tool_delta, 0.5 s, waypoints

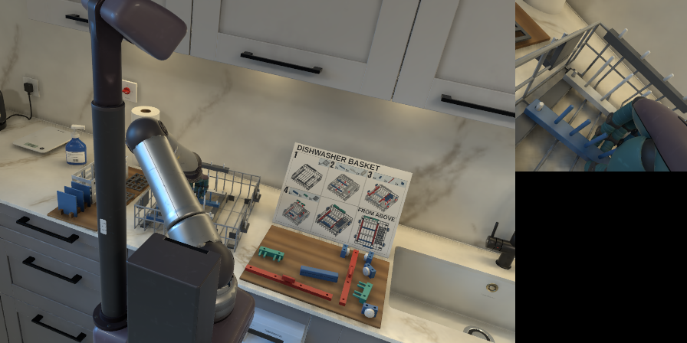R -133 867 1378, 1 100 4, 11 -4 99, 15, tips 16 29 125, 21 60 126, 4 59 126, -12 57 122, -28 55 110. Base. Camera 900, 6 47 88, 99 -13 0

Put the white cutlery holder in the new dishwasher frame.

R500500501500500500511t500497500i500508500m500509500r500511500l500515500 B500500500
